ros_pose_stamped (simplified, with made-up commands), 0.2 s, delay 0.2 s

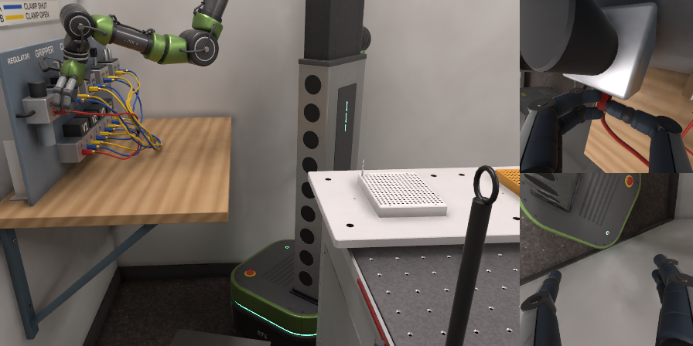R 4 -218 623, 37 16 -91, 78 48 40, 126, tips 0 -75 146, 12 74 147, -12 74 147. L 210 784 1072, -22 50 -84, 69 -53 -50, 2, tips 0 7 127, 12 -14 132, -12 -10 129. Base. Camera -883 1324 1346, 59 -72 -37, -78 -63 -1
right_pose: {position: {x: 0.0041, y: -0.2179, z: 0.6235}, orientation: {x: 0.483, y: 0.851, z: 0.165, w: 0.124}}
right_gripper: {position: 0.1261}
right_thumb: {thumb_x: 0.0000, thumb_y: -0.0749, thumb_z: 0.1456}
right_index: {index_x: 0.0115, index_y: 0.0737, index_z: 0.1467}
right_middle: {middle_x: -0.0115, middle_y: 0.0737, middle_z: 0.1467}
left_pose: {position: {x: 0.2103, y: 0.7841, z: 1.0717}, orientation: {x: -0.875, y: -0.392, z: -0.003, w: 0.286}}
left_gripper: {position: 0.0022}
left_thumb: {thumb_x: 0.0000, thumb_y: 0.0074, thumb_z: 0.1268}
left_index: {index_x: 0.0115, index_y: -0.0138, index_z: 0.1322}
left_middle: {middle_x: -0.0115, middle_y: -0.0099, middle_z: 0.1293}
base: {forward: 0.0000, left: 0.0000, turn_left: 0.000}

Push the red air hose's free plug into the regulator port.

right_pose: {position: {x: 0.0045, y: -0.2174, z: 0.6237}, orientation: {x: 0.483, y: 0.851, z: 0.164, w: 0.123}}
right_thumb: {thumb_x: 0.0000, thumb_y: -0.0748, thumb_z: 0.1456}
right_index: {index_x: 0.0115, index_y: 0.0736, index_z: 0.1468}
right_middle: {middle_x: -0.0115, middle_y: 0.0736, middle_z: 0.1468}
left_pose: {position: {x: 0.2198, y: 0.7943, z: 1.0729}, orientation: {x: -0.875, y: -0.390, z: -0.006, w: 0.287}}
left_gripper: {position: 0.0000}
left_thumb: {thumb_x: 0.0000, thumb_y: -0.0094, thumb_z: 0.1140}
left_index: {index_x: 0.0115, index_y: 0.0063, index_z: 0.1193}
left_middle: {middle_x: -0.0115, middle_y: 0.0032, middle_z: 0.1213}
base: {forward: 0.0001, left: 0.0002, turn_left: -0.001}
